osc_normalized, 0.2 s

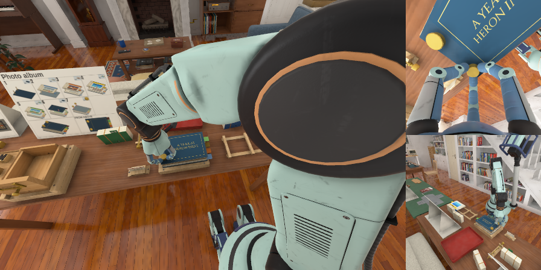R 319 309 921, -1 -1 -100, -97 -23 1, 19, tips 0 -18 146, 15 9 146, -14 8 147. Base. Head -10 55. Camera 49 198 1421, 57 -10 -82, -17 -98 0

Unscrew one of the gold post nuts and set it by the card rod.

[-0.004, -0.005, 0.006, 0.000, 0.000, 0.000, 0.94, 0.000, 0.000, 0.000, 0.000, 0.000, 0.000, 0.000, 0.000, 0.000, 0.000, 0.000, 0.000, 0.000, 0.000]
